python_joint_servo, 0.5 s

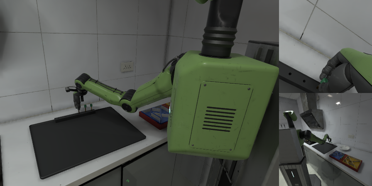R joints 40 30 63 -76 39, 629 -490 70, 1 0 -100, 60 -80 0, 7, tips 16 37 125, 23 59 125, 7 58 126, -10 41 59. Torso joints 676. Base. Camera 175 410 550, 9 -93 -36, -99 -12 6
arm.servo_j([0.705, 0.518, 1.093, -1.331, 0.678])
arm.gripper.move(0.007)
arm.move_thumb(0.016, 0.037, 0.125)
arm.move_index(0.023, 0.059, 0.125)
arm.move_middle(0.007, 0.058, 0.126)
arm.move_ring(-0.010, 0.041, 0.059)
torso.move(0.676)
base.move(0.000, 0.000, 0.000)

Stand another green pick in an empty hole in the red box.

arm.servo_j([0.706, 0.539, 1.253, -1.516, 0.683])
arm.gripper.move(0.000)
arm.move_thumb(0.016, 0.044, 0.123)
arm.move_index(0.023, 0.055, 0.124)
arm.move_middle(0.006, 0.054, 0.124)
arm.move_ring(-0.010, 0.041, 0.058)
